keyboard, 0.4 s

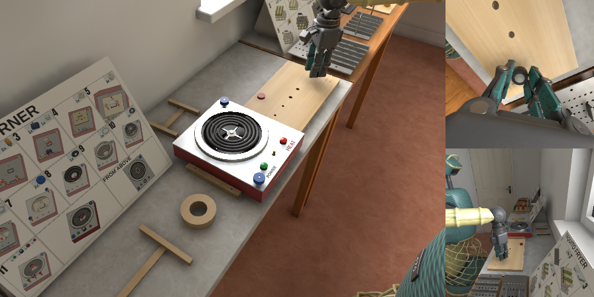R 300 601 895, 0 100 -1, -17 1 99, 29. Camera 664, 1 74 67, 100 -1 0

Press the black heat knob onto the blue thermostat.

> a28 r55 s55 e9 x10
